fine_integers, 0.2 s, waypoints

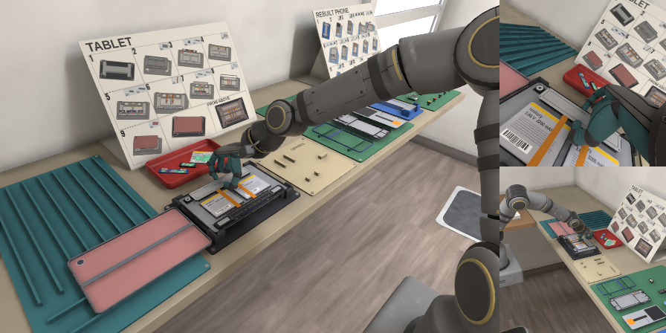R 553 3 874, 0 31 -95, 100 1 0, 14, tips 15 20 91, 15 56 91, 6 38 52. Base. Camera 123 352 1303, 58 -59 -57, -69 -72 4
55296,256,87379,-20375,-20627,-3268,1367,1506,2044,9075,1464,5571,9127,551,3771,5241,0,0,0

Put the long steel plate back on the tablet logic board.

55263,283,87512,-20377,-20592,-3239,0,1486,3135,8668,1714,4240,8568,553,3701,5301,1,-6,-3
